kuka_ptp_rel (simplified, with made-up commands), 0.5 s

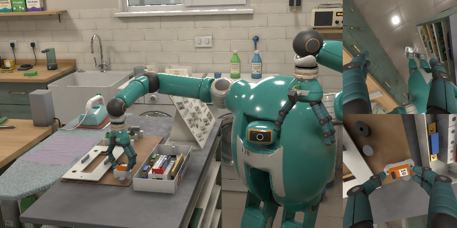R joints 69 88 -62 97 97 -84 -79, 441 -426 960, 0 1 -100, -25 97 1, 58, tips 0 -39 146, 12 35 147, -12 37 147. L joints 119 81 -72 92 -63 114 -46, 407 305 1246, 0 0 -100, 0 -100 0, 126, tips 0 75 145, 12 -74 147, -12 -74 147. Torso joints 481. Base. Camera 1390 789 1647, -68 -67 -30, -69 72 -5

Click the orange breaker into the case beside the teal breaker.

R: PTP_REL {A1 -0.50, A2 -0.24, A3 -0.18, A4 -0.12, A5 -0.33, A6 0.61, A7 -0.06}
R: GRIP(33.4)
R: SET_thumb({thumb_x 0.0, thumb_y 8.3, thumb_z -0.8})
R: SET_index({index_x 0.0, index_y -4.7, index_z -0.8})
R: SET_middle({middle_x 0.0, middle_y -5.0, middle_z -0.9})
